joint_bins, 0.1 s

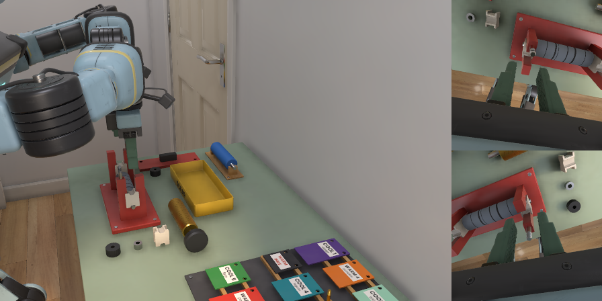R joints 130 20 -93 104 -80 89 -104, 450 -37 961, 1 0 -100, 14 -99 1, 29. L joints 132 36 -92 122 102 -90 101, 399 120 973, 0 0 -100, 26 -96 0, 28. Torso joints 382. Base. Camera 564 -938 1381, 9 91 -41, 100 -10 0

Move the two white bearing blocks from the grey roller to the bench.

128 128 129 130 128 128 123 67 127 128 127 128 127 129 129 65 128 128 128 128
